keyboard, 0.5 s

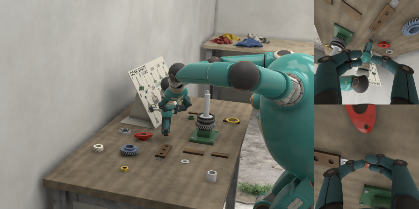R 63 742 1779, -2 100 -3, 3 3 100, 3, tips 0 -12 129, 12 5 129, -12 12 131. L 88 567 1626, 0 81 59, -97 13 -18, 18, tips 0 18 129, 12 -17 130, -12 -17 131. Camera 766, 1 32 95, 100 -3 0

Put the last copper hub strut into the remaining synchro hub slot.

R> a21 r6 w4 i2 q23 j23 x3
